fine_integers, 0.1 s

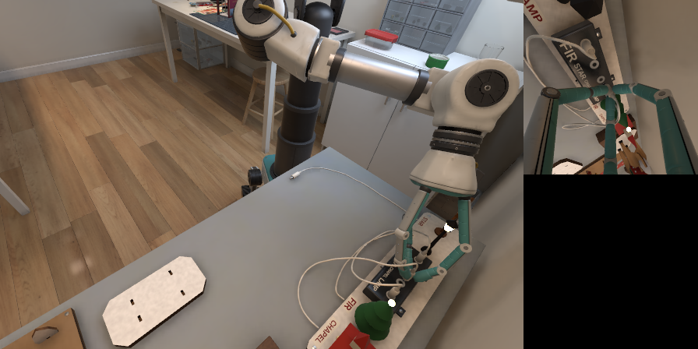R 716 -49 74, 49 -23 -84, 79 -29 54, 7, tips 0 -11 197, 8 4 199, -8 4 199. Base. Camera 853 -349 473, -70 17 -70, 19 98 5
71649,-4920,7397,21577,14893,3816,650,0,-1063,19726,833,415,19897,-807,401,19875,0,0,0

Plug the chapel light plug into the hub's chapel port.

71576,-4900,6560,21502,15000,3749,2075,0,716,19039,-1882,-1066,18497,1846,-1097,18573,2,-21,-2
